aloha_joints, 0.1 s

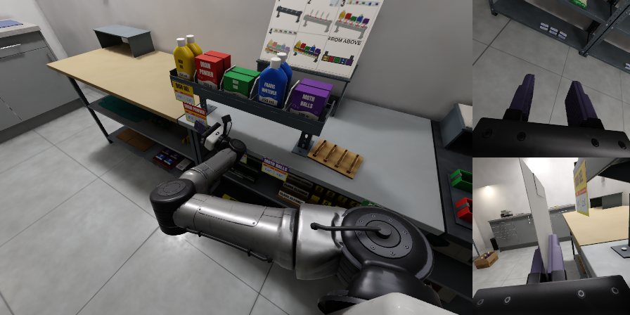R joints 75 -3 108 98 37 -93 -105, 542 -584 908, 93 -19 33, -19 -98 -1, 0. L joints 52 117 -105 118 8 -68 -34, 130 759 803, 6 89 -46, 99 1 13, 44. Torso joints 199. Base. Head -69 46. Camera 189 -75 1350, 25 -65 -72, -93 -36 0
[0.911, 2.050, -1.839, 2.056, 0.146, -1.184, -0.594, 0.47, 1.312, -0.059, 1.887, 1.702, 0.645, -1.626, -1.836, 0.00, 0.199, 0.000, 0.000, 0.000, -1.202, 0.800]

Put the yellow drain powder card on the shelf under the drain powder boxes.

[0.911, 2.051, -1.839, 2.056, 0.146, -1.184, -0.595, 0.47, 1.330, 0.028, 1.851, 1.674, 0.601, -1.650, -1.780, 0.00, 0.199, 0.000, 0.000, 0.000, -1.200, 0.800]
